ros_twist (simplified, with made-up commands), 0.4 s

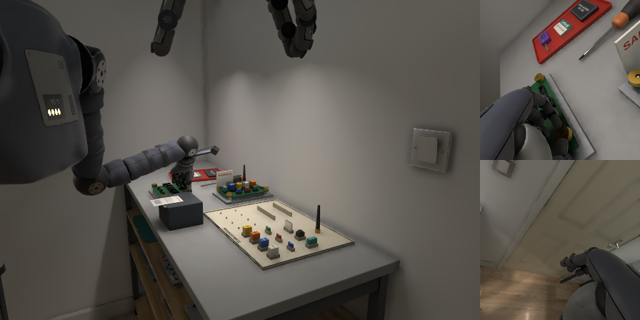R 400 -270 454, 0 0 -100, 100 0 0, 96, tips 15 -12 123, 21 106 124, 4 106 125, -13 107 122, -28 104 102. L 266 613 32, 0 0 -100, 31 -95 0, 7, tips 17 -31 107, 19 -61 108, 7 -44 68, -10 -42 60, -21 -41 54. Base. Camera 390 -574 414, 6 97 -21, 100 -6 0

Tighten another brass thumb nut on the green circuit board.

right_twist: {linear: {x: 0.000, y: 0.000, z: 0.000}, angular: {x: 0.00, y: 0.00, z: 0.00}}
right_gripper: {position: 0.096}
right_thumb: {thumb_x: 0.000, thumb_y: 0.000, thumb_z: 0.000}
right_index: {index_x: 0.000, index_y: 0.000, index_z: 0.000}
right_middle: {middle_x: 0.000, middle_y: 0.000, middle_z: 0.000}
right_ring: {ring_x: 0.000, ring_y: 0.000, ring_z: 0.000}
right_little: {little_x: 0.000, little_y: 0.000, little_z: 0.000}
left_twist: {linear: {x: 0.000, y: 0.000, z: 0.000}, angular: {x: 0.00, y: 0.00, z: 0.00}}
left_gripper: {position: 0.000}
left_thumb: {thumb_x: 0.001, thumb_y: -0.005, thumb_z: -0.003}
left_index: {index_x: 0.003, index_y: 0.002, index_z: -0.002}
left_middle: {middle_x: 0.000, middle_y: 0.000, middle_z: -0.004}
left_ring: {ring_x: 0.000, ring_y: 0.000, ring_z: -0.003}
left_little: {little_x: 0.000, little_y: 0.000, little_z: 0.000}
cmd_vel: {linear: {x: 0.000, y: 0.000}, angular: {z: 0.002}}
